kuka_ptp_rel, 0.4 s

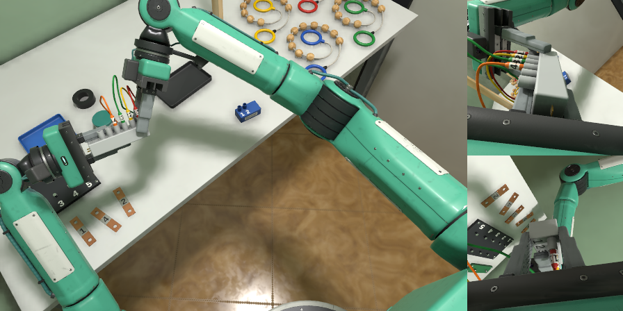R joints 82 5 -50 55 107 -104 -19, 657 56 242, -43 60 -67, -83 3 56, 34. L joints 48 8 -2 82 97 -97 74, 663 99 229, -9 -99 -8, -56 12 -82, 25. Torso joints 462. Camera 228 124 781, 42 -28 -86, -57 -82 -1

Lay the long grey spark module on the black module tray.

R: GRIP(0.0)
L: PTP_REL {A1 0.04, A2 -0.05, A3 -0.03, A4 -0.13, A5 0.07, A6 -0.08, A7 -0.08}
L: GRIP(41.7)
